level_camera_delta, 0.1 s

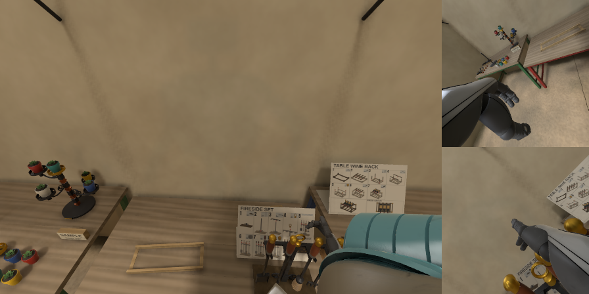R 302 611 383, -87 0 48, 48 0 87, 0, tips 64 95 80, 23 80 105, 5 84 111. L -373 722 -299, 0 100 0, 65 0 -76, 49, tips 15 -15 124, 21 -79 126, 4 -79 125. Base. Head -41 33. Camera 1705, 0 54 84, 100 0 0

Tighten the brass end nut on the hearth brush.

R498525503500500500500t500500500i500500500m500500500 Lt500501500i500500500m500500500 B500500500 E500500
